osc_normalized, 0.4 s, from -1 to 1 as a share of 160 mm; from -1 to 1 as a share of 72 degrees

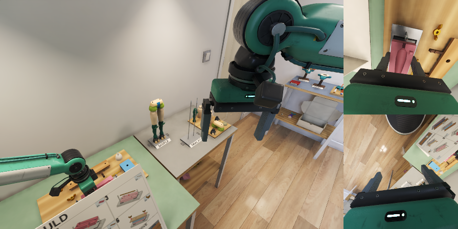R 401 -140 1246, 0 0 -100, 0 100 0, 110. L 520 328 808, -2 -9 -100, 73 68 -8, 56. Base. Camera 144 -1 1479, 82 -2 -57, -3 -100 0

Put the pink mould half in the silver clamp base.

[0.000, 0.000, 0.000, 0.000, 0.000, 0.000, -1.00, 0.004, 0.001, -0.022, -0.003, 0.001, 0.000, 0.19, 0.000, 0.000, 0.000]
